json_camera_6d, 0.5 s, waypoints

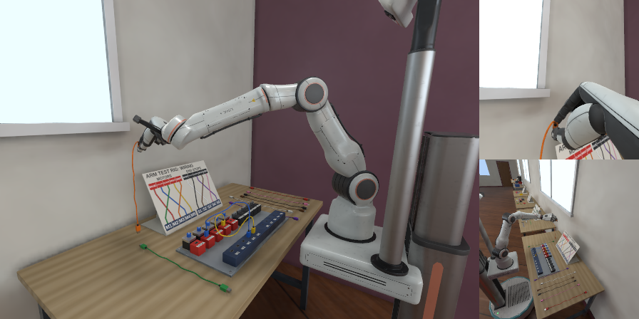R -385 -59 883, -72 50 48, -5 -73 68, 1, tips 16 51 177, 23 81 179, 10 64 89, -14 61 79, -31 59 72. Base. Camera 533, 2 -98 -19
{"arm": {"position": [-0.385, -0.059, 0.883], "rotation": [-0.696, -0.466, -0.545, -0.048, -0.728, 0.684], "gripper": 0.001, "thumb": [0.016, 0.051, 0.177], "index": [0.023, 0.081, 0.179], "middle": [0.010, 0.064, 0.089], "ring": [-0.014, 0.061, 0.079], "little": [-0.031, 0.059, 0.072]}, "base": [0.000, 0.000, 0.000]}

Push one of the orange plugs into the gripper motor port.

{"arm": {"position": [-0.400, -0.065, 0.921], "rotation": [-0.669, -0.560, -0.489, 0.077, -0.706, 0.704], "gripper": 0.000, "thumb": [0.022, 0.071, 0.170], "index": [0.026, 0.060, 0.171], "middle": [0.010, 0.064, 0.088], "ring": [-0.014, 0.062, 0.079], "little": [-0.030, 0.059, 0.073]}, "base": [0.000, 0.000, 0.000]}
